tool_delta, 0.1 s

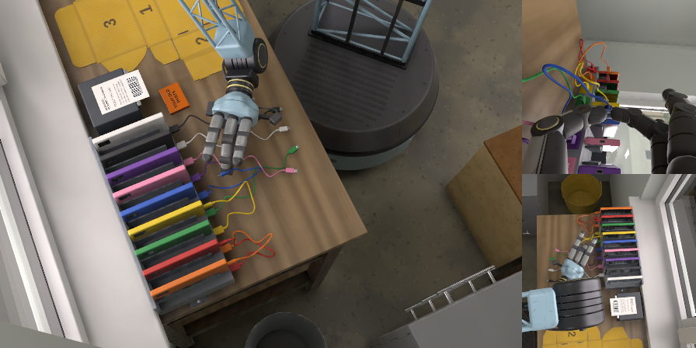R -72 1215 442, -15 3 -99, 1 -100 -3, 4, tips 0 -16 158, 30 98 176, 0 12 160, -30 95 177. Camera 2052, 0 94 34, 100 0 0

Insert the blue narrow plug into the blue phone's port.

R479496517500494505496t500515490i500500500m500476484r500500500
